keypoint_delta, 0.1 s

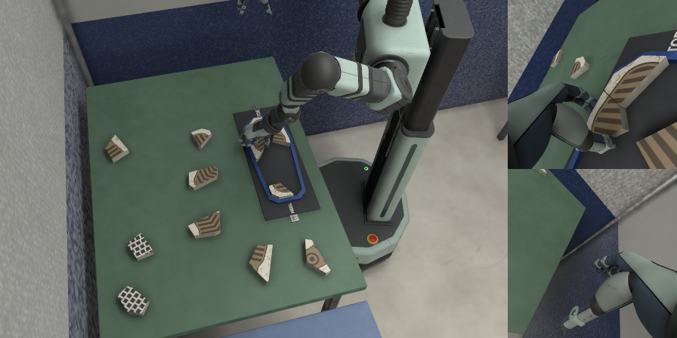R 10 966 1343, 1 100 0, -100 1 7, 81, tips 13 -10 103, 18 89 104, 3 90 105, -11 90 102. L 9 1151 921, 1 100 1, 99 -1 -11, 49, tips 12 -3 104, 19 -66 105, 5 -62 104, -8 -37 47. Base. Camera 1178, 0 81 58, 100 0 0

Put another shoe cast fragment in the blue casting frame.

R499500500 L500501500522500497479501501t501505500i501485500m500481500r500501504 B500500500
